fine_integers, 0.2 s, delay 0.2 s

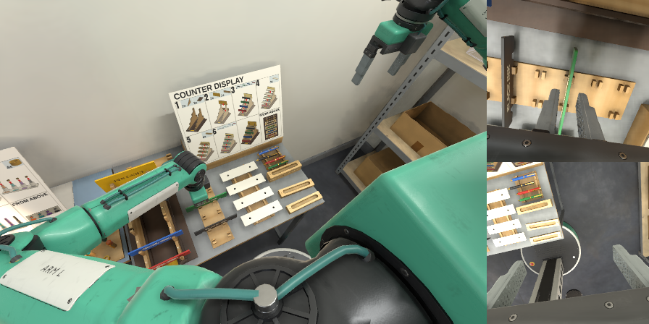R 437 -245 1255, 0 0 -100, 0 -100 0, 110. L 458 260 860, 0 0 -100, 100 6 0, 22. Base. Camera 120 272 1580, 49 -25 -83, -39 -92 5
43676,-24463,125466,-31411,-2,19,11000,45765,25964,85955,21549,22825,-59,2198,0,0,0

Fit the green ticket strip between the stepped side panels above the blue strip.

43727,-24473,125438,-31410,-3,15,11000,45970,26072,82326,21550,22824,-85,2198,9,2,1
